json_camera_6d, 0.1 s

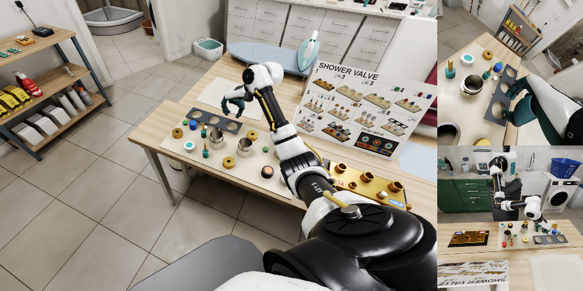R 56 -131 764, -1 63 78, -87 -40 30, 29, tips 15 25 124, 23 69 126, 7 69 125, -10 40 66, -21 39 59. Base. Camera 630, 2 -63 -78
{"arm": {"position": [0.056, -0.131, 0.764], "rotation": [-0.501, 0.670, -0.548, -0.866, -0.397, 0.305], "gripper": 0.029, "thumb": [0.015, 0.025, 0.124], "index": [0.023, 0.069, 0.126], "middle": [0.007, 0.069, 0.125], "ring": [-0.010, 0.040, 0.066], "little": [-0.021, 0.039, 0.059]}, "base": [0.000, 0.000, 0.000]}

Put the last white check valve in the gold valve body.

{"arm": {"position": [0.057, -0.131, 0.764], "rotation": [-0.501, 0.670, -0.548, -0.865, -0.398, 0.305], "gripper": 0.029, "thumb": [0.015, 0.025, 0.124], "index": [0.023, 0.069, 0.126], "middle": [0.007, 0.069, 0.125], "ring": [-0.010, 0.041, 0.065], "little": [-0.021, 0.039, 0.059]}, "base": [0.000, 0.000, 0.067]}
